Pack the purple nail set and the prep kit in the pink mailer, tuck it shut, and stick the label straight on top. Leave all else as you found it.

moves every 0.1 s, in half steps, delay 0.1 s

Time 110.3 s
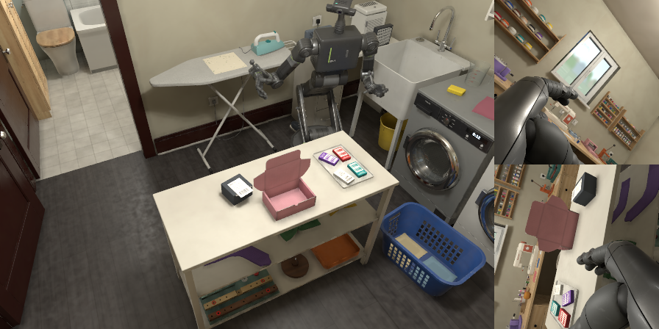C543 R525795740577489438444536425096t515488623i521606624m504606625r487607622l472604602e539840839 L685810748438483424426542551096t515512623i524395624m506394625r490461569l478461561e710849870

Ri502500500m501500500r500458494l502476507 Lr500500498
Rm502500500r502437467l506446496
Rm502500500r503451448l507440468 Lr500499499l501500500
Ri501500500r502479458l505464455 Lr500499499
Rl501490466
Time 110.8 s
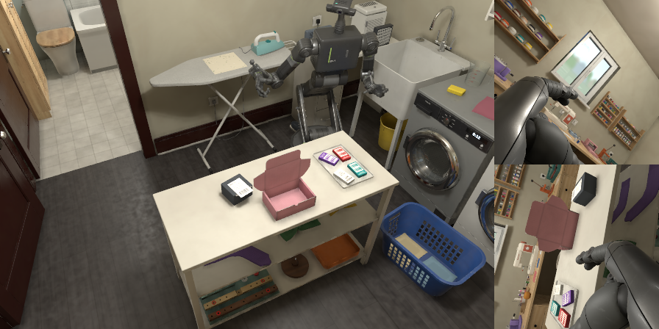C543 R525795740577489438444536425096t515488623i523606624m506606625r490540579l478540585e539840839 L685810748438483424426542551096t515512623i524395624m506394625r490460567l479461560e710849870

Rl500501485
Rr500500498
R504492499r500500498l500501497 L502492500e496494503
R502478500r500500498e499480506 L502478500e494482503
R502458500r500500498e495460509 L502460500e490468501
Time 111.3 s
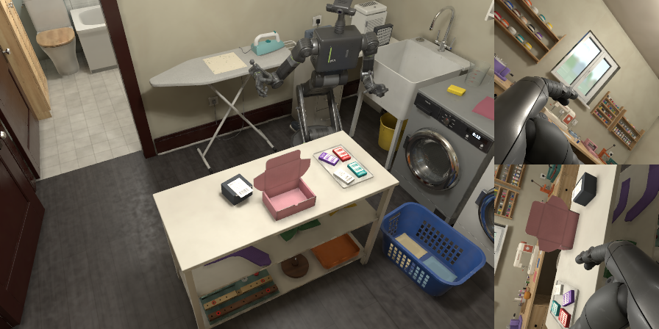C543 R525794740577489438444536425096t515488623i524605624m506606625r490539569l478539560e539840839 L685809749438483424426542552096t515512623i524395624m506394625r490460566l479461560e710849870

R502446500e491450507 L502448500e484460500
R504440499r500501499l501500500e491446505 L504442499e478458499
R504448497r500501499e495450505 L504448497500500500500e484458500
R501454496e497452504 L504454497e492456501
R501466496e503456506 L501468496e506454503
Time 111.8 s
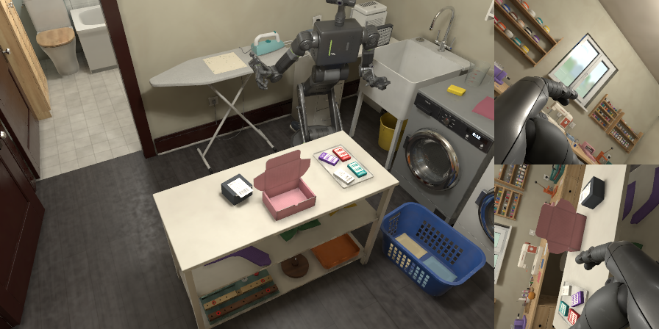C543 R525781741577489438444536425096t515488623i524605624m506606625r490540567l479539560e536828841 L685796749438483424426543551096t515512623i524395624m506394625r490460566l479461560e706840870

Re505470507 Le511464505
R504496497
hold
hold
hold
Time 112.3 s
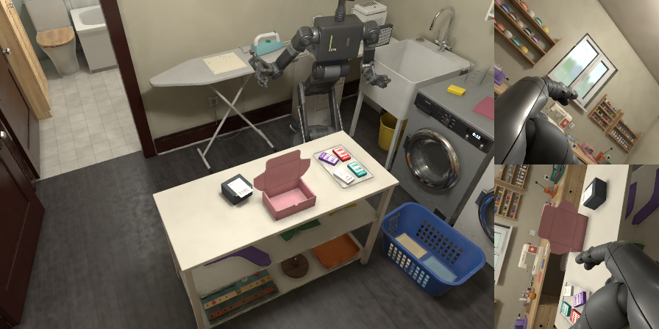C543 R525779740577490437444536425096t515488623i524605624m506606625r490540567l479539560e537822842 L685793749438483424426543551096t515512623i524395624m506394625r490460566l479461560e708833870

hold
R536496483495490511500t500504501i500493501m500496500 L478496485502510488500t500496501i500507501m500504500
R569496469491480521500t500510501i500487501m500490500 L454496470505518475500t500490501i500513501m500510500
R589498458485474526500t500511501i500486500m500488500 L441496463504522467500t500489501i500514500m500512500
R590500460485474526500t500513500i500489500m500488500 L443500467504522465500t500487500i500505500m500512500
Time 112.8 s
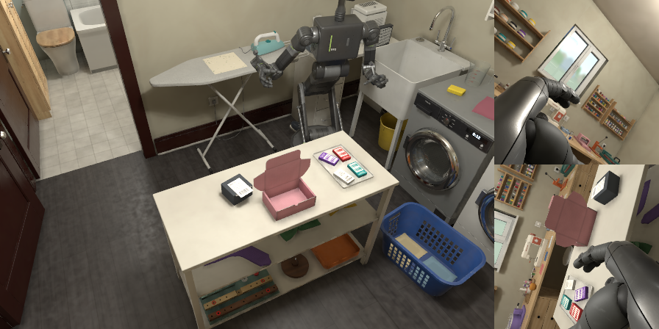C543 R531778738582493443447530421092t515493624i524597626m506601625r490540567l479539560e537822839 L680793746432489427432548556092t515507624i524403626m506399625r490460566l479461560e709834866

R588502464485474526500t500512500i500488500m500488500 L446500473503522463500t500495500i500504500m500505500
R587504469487474528500t500512500i500487500m500488500 L451500476501522464500t500495500m500505500
R585506469487474526500t500513500i500488500m500488500 L455502480501520464500t500494500i500506500r500500499
R583508469487474526500t500511500i500488500m500488500 L459506481501518464500t500498500i500501500m500502500
R581510469485474526500t500510500i500489500m500488500 L463508483501518464500
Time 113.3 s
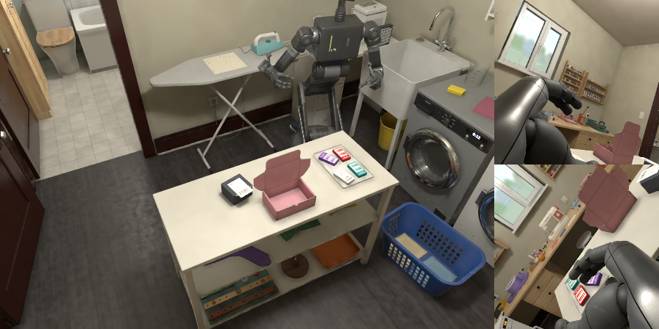C543 R555780730593508465464507407048t515514624i524575625m506580625r490540567l479539560e536823831 L665794740420516442464564568066t515493624i524413625m506411625r490460566l479461560e720834851

R581512469485474526500t500509500i500495500m500489500 L468510484499518462500
R581514471485474526500t500508500i500497500m500495500 L474510485499516462500
R579514472487474526500t500503500m500496500 L478512487499514462500
R575516472487474528500t500499500m500499500 L482514488499514462500
R573518472486474528500t500504499i500497499m500496499r500500499l500500499 L487514490499514460500
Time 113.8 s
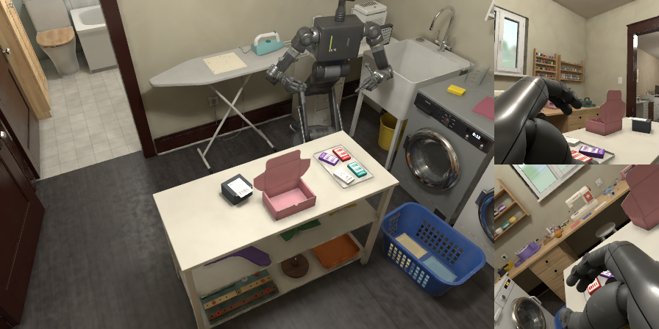C543 R573784724596524483484491402027t515525624i524567625m506568625r490540567l479539560e535822820 L658798737421539452492570571068t515494624i524412625m506411625r490460566l479461559e731828837

R571520475485474526500t500502500i500499500m500499500l500499500 L492514489499514460500e540462448
R569520475487476526500t500504500i500499500m500498500 L497514490499514462500
R567520475487476526500t500500501i500501500m500501500l500500501 L503514490499512462500
R565522475485474526500i500501500 L507516491499512460500
R563524476485474526500t500499500 L511514491499510460500
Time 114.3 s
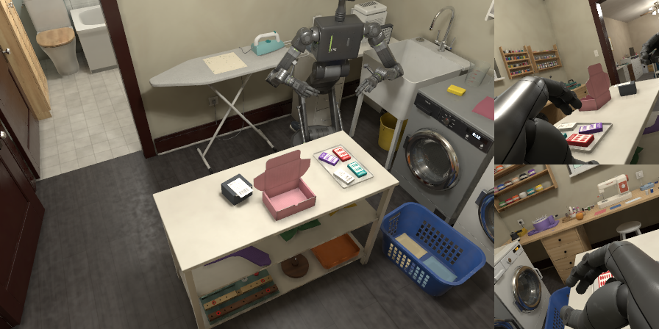C543 R590790719590544499510479403022t515528624i524565625m506565625r490540566l479539560e535818807 L656803734434564460524568569068t515494624i524412625m506411625r490460566l479461559e741819825

R558522478487476526500 L517512492499510460500
R537514487490486517500 L521512491499510460500
R516504496495494507500 L527510490499510460500
L531508492499508460500
R500498502 L535506493499508460500
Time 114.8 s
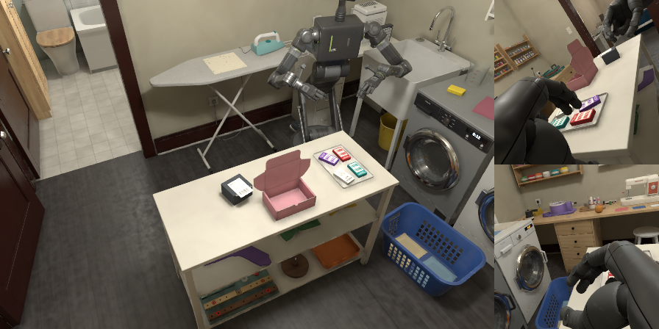C543 R601796715581559509530473408024t515527625i524566625m506566625r490540566l479539560e537815797 L662808732459584465554553565068t515494624i524412625m506411625r490460566l479461559e748808815

L539504493501508460500
L545502490501506460500
L549498492501506460500
L554496493501504460500
L558492494503504459500
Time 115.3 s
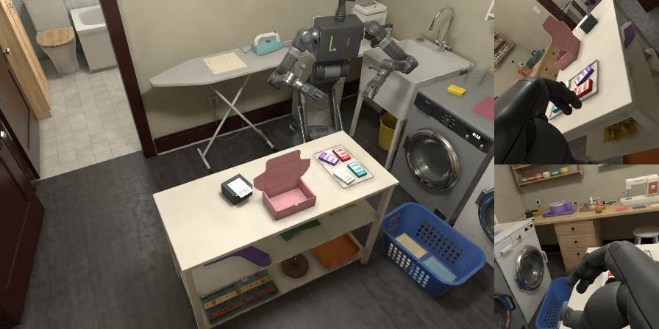C543 R600796715581558508529473408024t515527625i524566625m506566625r490540566l479539560e538815797 L674809729489594467573530562068t515494624i524412625m506411625r490460566l479461559e753797808

L562490494503504459500
L566484495505504459500
L564482498503502461500
L542486501503500473500
L518492502
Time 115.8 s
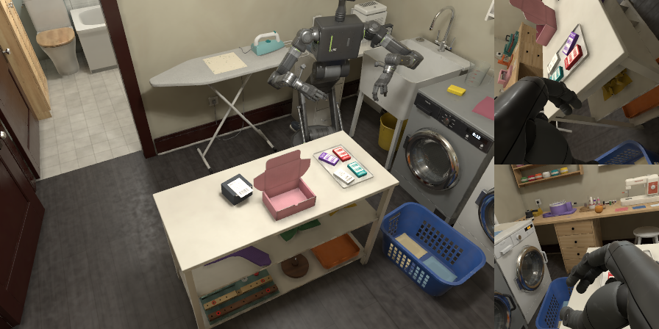C543 R601796715581558508529473408024t515527625i524566625m506566625r490540566l479539560e538815797 L691806728520593470580502560068t515494624i524412625m506411625r490460566l479461559e756787804

hold
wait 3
R500496502
R503496504
hold
hold
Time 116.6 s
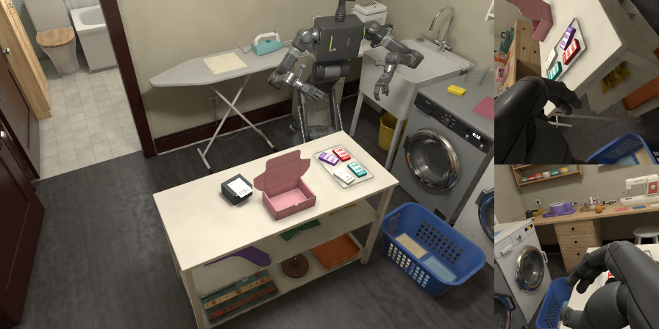C543 R601796715581558508529473408024t515527625i524566625m506566625r490540566l479539560e538815797 L692806728522593470580500560068t515494624i524412625m506411625r490460566l479461559e756785804

R500498502
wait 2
B501498500
B502496500
L500498502 B503492500
B504489500
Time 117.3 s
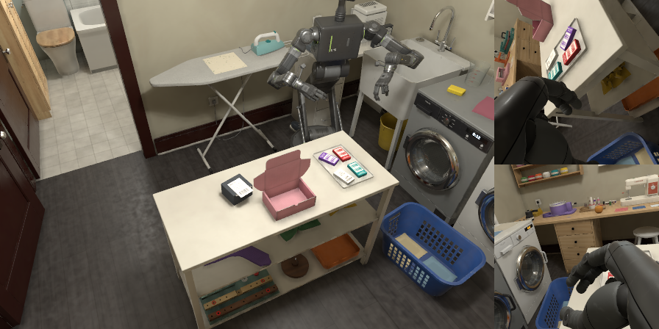C543 R600795714581559508529473408024t515527625i524566625m506566625r490540566l479539560e537815797 L691806728522593470580500560068t515494624i524412625m506411625r490460566l479461559e756785803

B506485500
B507482500
B508478500
B509476500
B511472500
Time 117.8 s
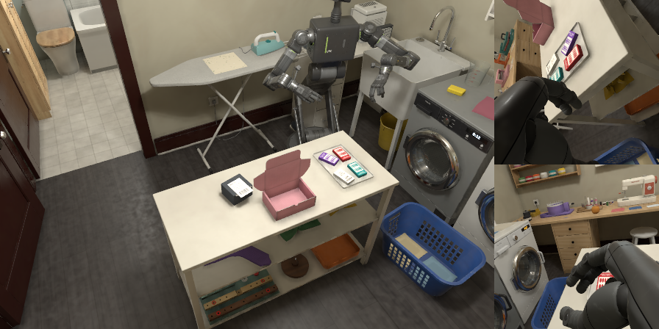C543 R592795710581559508529473408024t515527625i524566625m506566625r490540566l479539560e529815792 L683806723522593470580500560068t515494624i524412625m506411625r490460566l479461559e748785799

B512469500
B513466500
B514463500
R498498500 B516460500
B517457500
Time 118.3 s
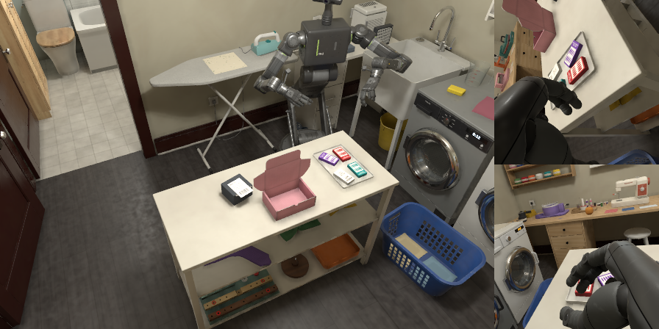C543 R576795700581559508529473408024t515527625i524566625m506566625r490540566l479539560e514815783 L667806714522593470580500560068t515494624i524412625m506411625r490460566l479461559e733785790

B518455500
B519452500
B519450499
B520447499
B521444500
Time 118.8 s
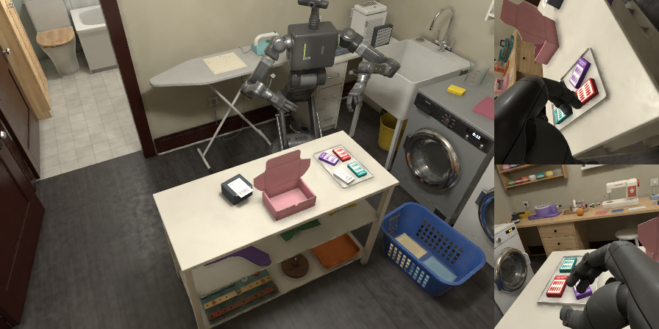C543 R555795688581558508529473408024t515527625i524566625m506566625r490540566l479539560e492815770 L647806702522593470580500560068t515494624i524412625m506411625r490460566l479461559e711785777

B523442500
B523441500
B524438500
B525436500
B526435500
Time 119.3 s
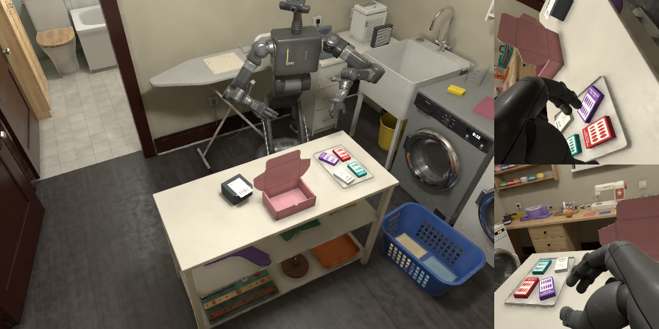C543 R525795670581559508529473408024t515527625i524566625m506566625r490540566l479539560e464815754 L616806684522593470580500560068t515494624i524412625m506411625r490460566l479461559e683785761

B526433500
B527431500
B527430500
B528428500
B528428500
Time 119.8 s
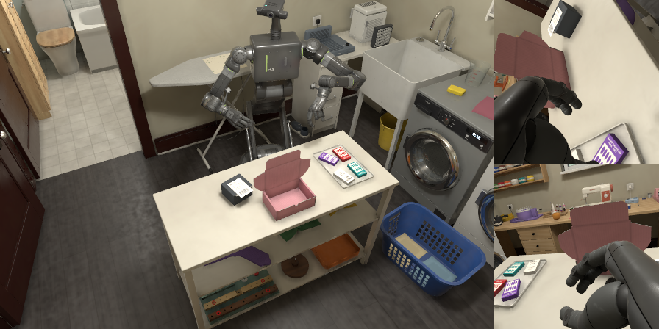C543 R492795651581558508529473408024t515527625i524566625m506566625r490540566l479539560e432815735 L583806664522593470580500560068t515494624i524412625m506411625r490460566l479461559e651785741

B528427499
B529426499
B529425500
B529425500
B529425500
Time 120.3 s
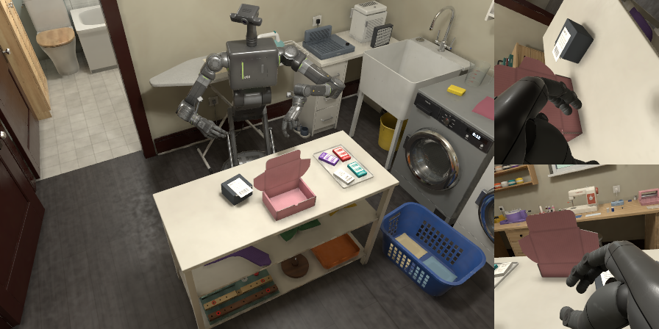C543 R456795630581558508529473408024t515527625i524566625m506566625r490540566l479539560e397815714 L547806644522593470580500560068t515494624i524412625m506411625r490460566l479461559e616785721

B529425500
B529425500
B529426500
B529426500
B529425500
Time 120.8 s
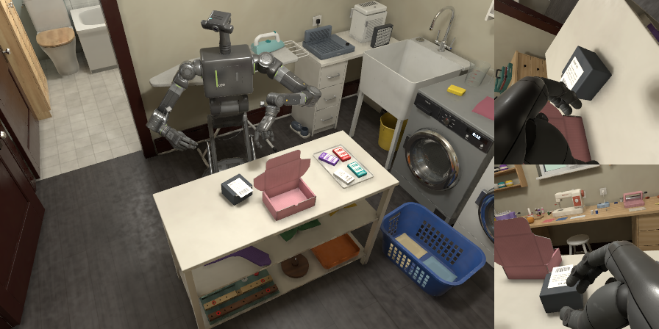C543 R420795609581558508529473408024t515527625i524566625m506566625r490540566l479539560e361815693 L511806622522593470580500560068t515494624i524412625m506411625r490460566l479461559e580785700

B528427499
B528427499
B528427500
B528429500
B528430500
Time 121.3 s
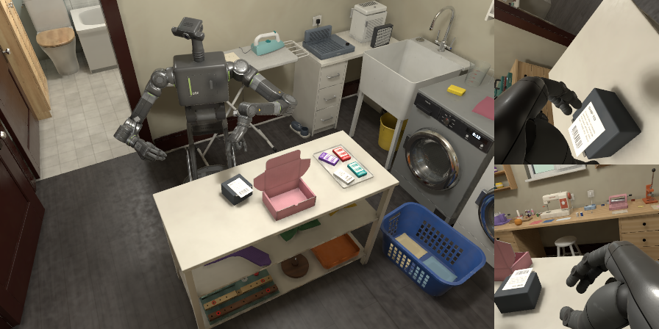C543 R385795589581558508529473408024t515527625i524566625m506566625r490540566l479539560e325815673 L476806602522593470580500560068t515494624i524412625m506411625r490460566l479461559e544785679

B527432500
B526433500
B525435500
B525436500
B524438500
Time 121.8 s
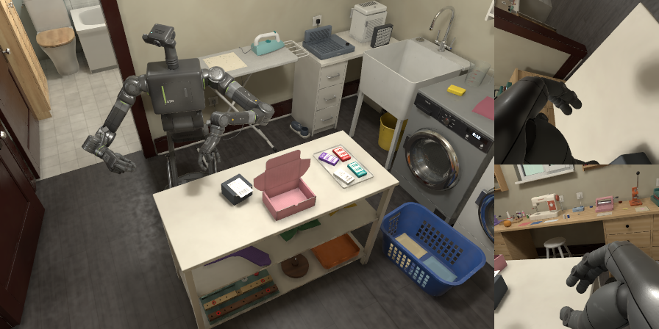C543 R353795570581558508529473408024t515527625i524566625m506566625r490540566l479539560e293815654 L444806583522593470580500560068t515494624i524412625m506411625r490460566l479461559e512785660

B523440500
B522443500
B521445500
B521447499
B520450500
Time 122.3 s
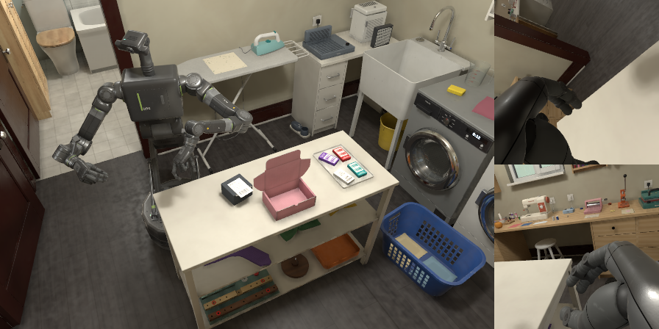C543 R325795553581558508529473408024t515527625i524566625m506566625r490540566l479539560e264815637 L416806567522593470580500560068t515494624i524412625m506411625r490460566l479461559e483785643

B519452500
B517454500
B516458499
B515461500
B514464500
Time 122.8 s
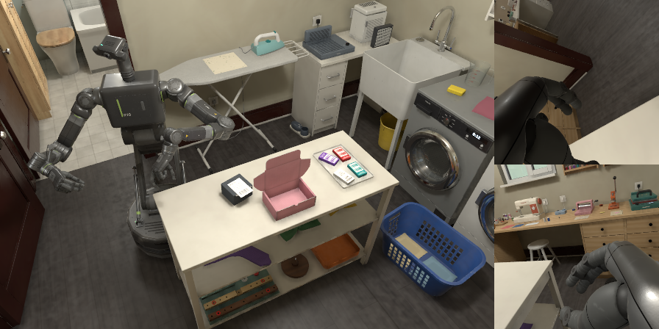C543 R302795540581558508529473408024t515527625i524566625m506566625r490540566l479539560e242815624 L393806554522593470580500560068t515494624i524412625m506411625r490460566l479461559e461785630

B513466500
B512470500
B511473500
B509476500
B508479500
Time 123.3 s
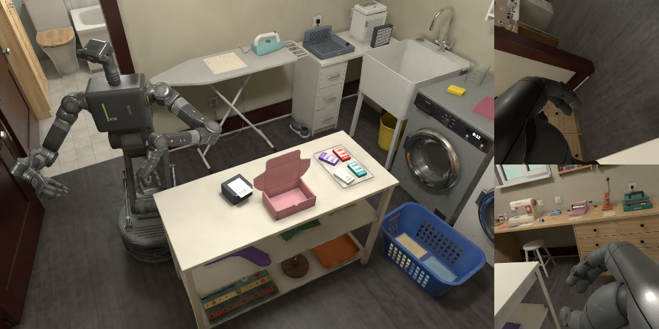C543 R289796532581558508529473408024t515527625i524566625m506566625r490540566l479539560e226815615 L380806546522593470580500560068t515494624i524412625m506411625r490460566l479461559e445785621

B507482500
B506486500
B504489500
B503492500
hold
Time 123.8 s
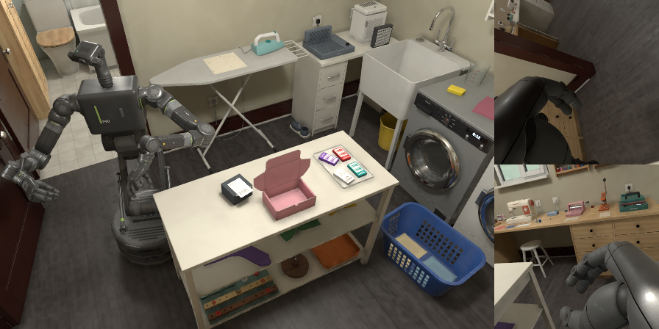C543 R280796527581558508529473408024t515527625i524566625m506566625r490540566l479539560e218815610 L371806541522593470580500560068t515494624i524412625m506411625r490460566l479461559e437785616

hold
hold
hold
B501499501
B502496504
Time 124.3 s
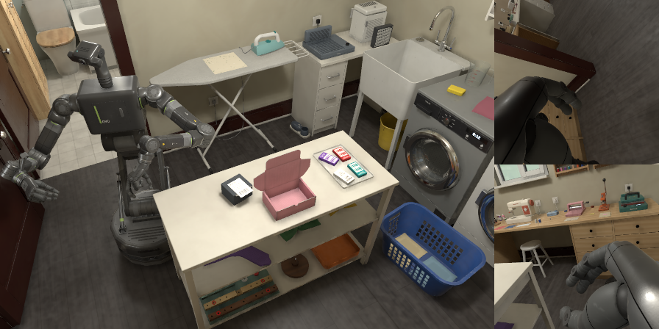C543 R280795527581558508529473408024t515527625i524566625m506566625r490540566l479539560e217815610 L371806541522593470580500560068t515494624i524412625m506411625r490460566l479461559e436785615

B504493508
B507489511
B509486514
B510484517
B512481520
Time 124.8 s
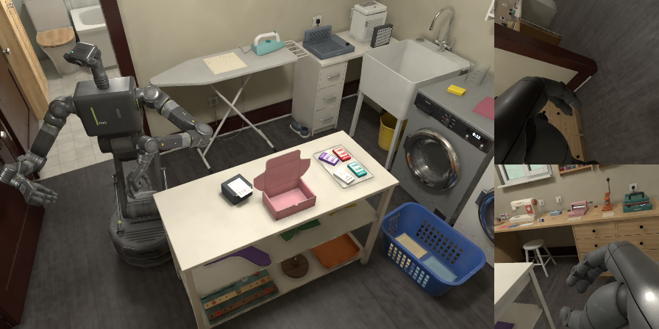C543 R280795522580558511532473409024t515527625i524566625m506566625r490540566l479539560e215815604 L371806539523593471578500563068t515494624i524412625m506411625r490460566l479461559e433785616

B514478523
B516475527
B518473530
B520470533
B522467535
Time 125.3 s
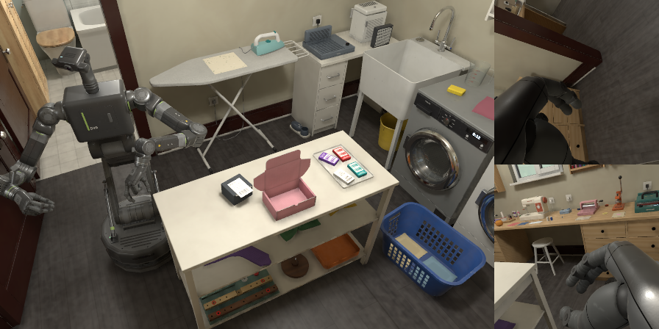C543 R282795510579558518540473413024t515527625i524566625m506566625r490540566l479539560e210815585 L371805534526593473572500570068t515494624i524412625m506411625r490460566l479461559e426785617

B524464539
B525462541
B527459544
B529458546
B531456548
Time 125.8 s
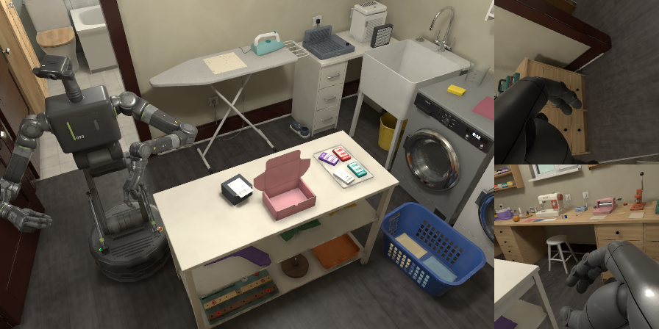C543 R287795489576558530553473419024t515527625i524566625m506566625r490540566l479539560e204815555 L371805527529593477561500579068t515494624i524412625m506411625r490460566l479461559e415785616

B532454551
B534450554
B535449556
B536448557
B537446559
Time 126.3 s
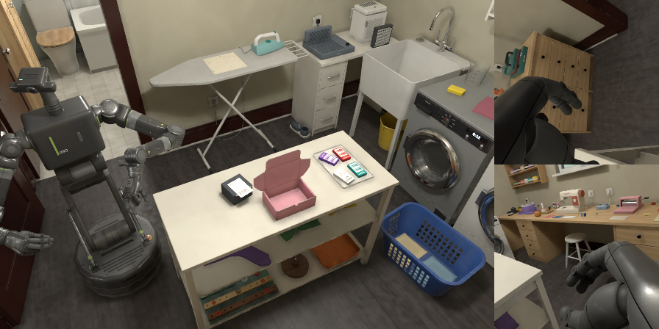C543 R298795464569558543567473431024t515527625i524566625m506566625r490540566l479539560e205815514 L373805517533593483545500589068t515494624i524412625m506411625r490460566l479461559e400785614

B539444562
B540442564
B542441565
B542441565
B543439568
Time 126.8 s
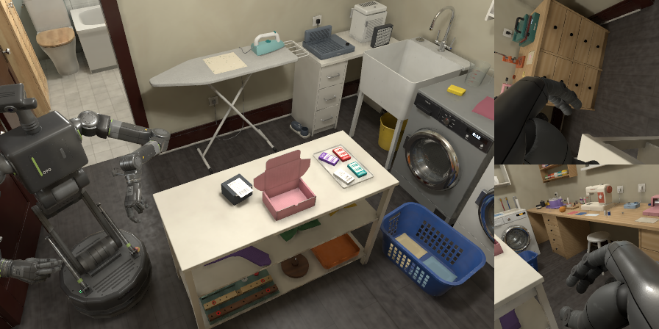C543 R317795438557558558581473448024t515527625i524566625m506566625r490540566l479539560e214815467 L378805507536593491523500597068t515494624i524412625m506411625r490460566l479461559e383785607

B544437570
B545437570
B546436570
B546436571
B546435572
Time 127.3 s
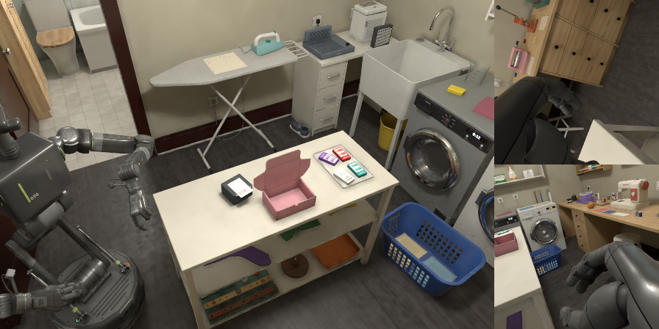C543 R344795416541558570591473470024t515527625i524566625m506566625r490540566l479539560e238815418 L387805497537593501498500600068t515494624i524412625m506411625r490460566l479461559e366785595

B546435572
B546435572
B547435572
B546435572
B546435572
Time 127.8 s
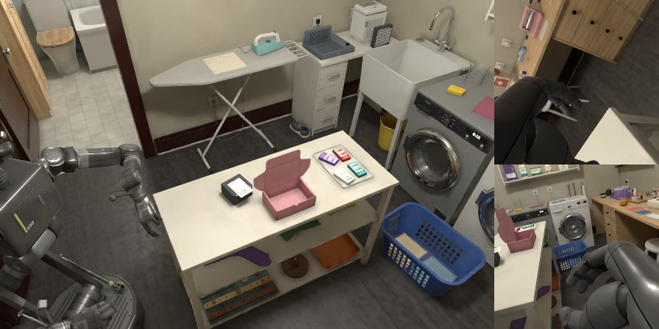C543 R378795400521558578596473494024t515527625i524566625m506566625r490540566l479539560e275815374 L398805489536593510472500596068t515494624i524412625m506411625r490460566l479461559e352785579

B546435572
B546436571
B546436571
B545436571
B544438569
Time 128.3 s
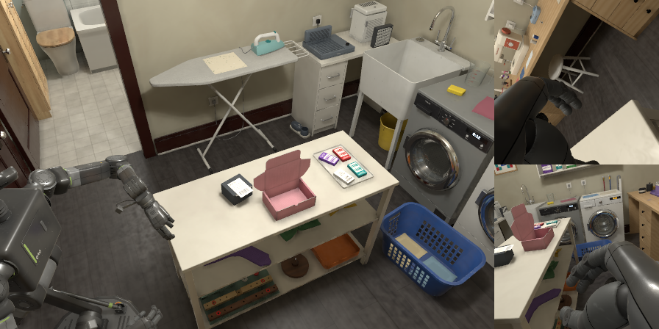C543 R414795393500558581594473519024t515527625i524566625m506566625r490540566l479539560e321815342 L410805485532593519449500586068t515494624i524412625m506411625r490460566l479461559e343785560

B543439568
B543439567
B542440566
B541441565
B540442564
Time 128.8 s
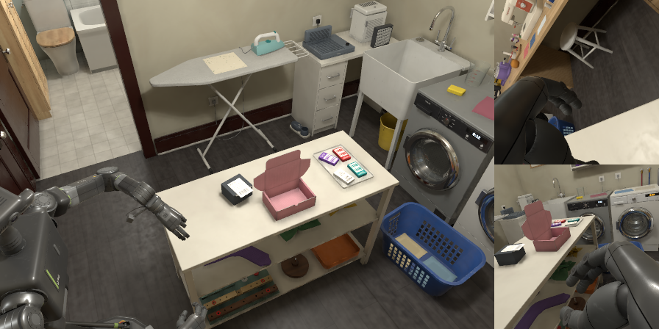C543 R448795396481558579587473542024t515527625i524566625m506566625r490540566l479539560e371815323 L422805484526593526429500571068t515494624i524412625m506411625r490460566l479461559e339785540

B538445560
B538446558
B536448557
B534450555
B533452553
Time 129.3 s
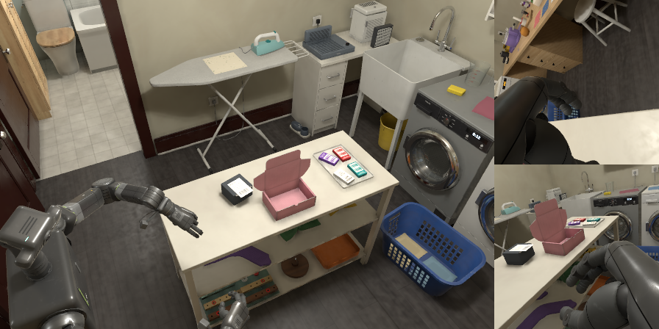C543 R475795403466558574577473558024t515527625i524566625m506566625r490540566l479539560e418815317 L433806485521593531417500556068t515494624i524412625m506411625r490460566l479461559e340785522

B532454551
B531456548
B529458546
B527460543
B525462541
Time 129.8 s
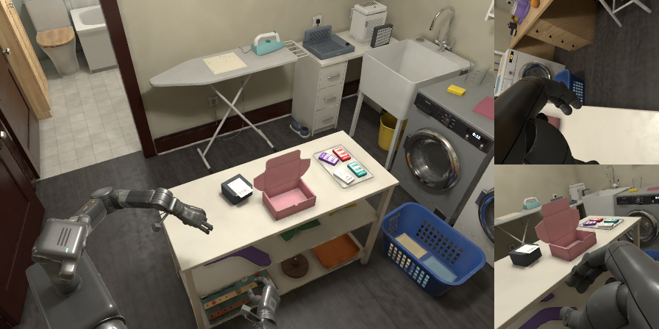C543 R500795417452558565564473572024t515527625i524566625m506566625r490540566l479539560e457815320 L442806489514593534408500539068t515494624i524412625m506411625r490460566l479461559e344785508

B522465537
B521468535
B519471532
B518474529
B515476525
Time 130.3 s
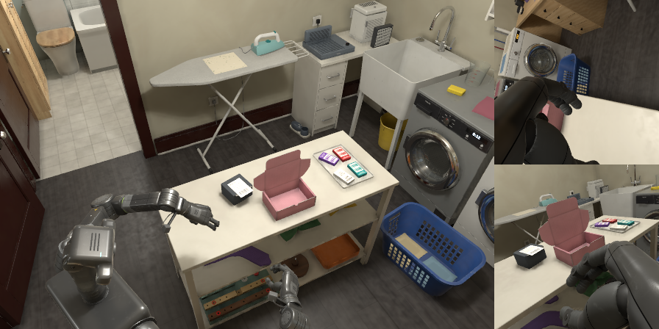C543 R514795428444558559555473579024t515527625i524566625m506566625r490540566l479539560e486815327 L448806492510593536404500526068t515494624i524412625m506411625r490460566l479461559e348785498

B514479522
B512482520
B510485517
B507488513
B505491509
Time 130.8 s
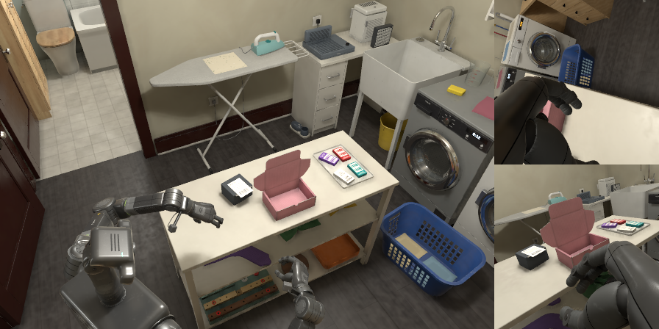C543 R522796435440558554549473583024t515527625i524566625m506566625r490540566l479539560e502815333 L451806494507593536402500519068t515494624i524412625m506411625r490460566l479461559e351785492

B504494506
hold
hold
hold
hold
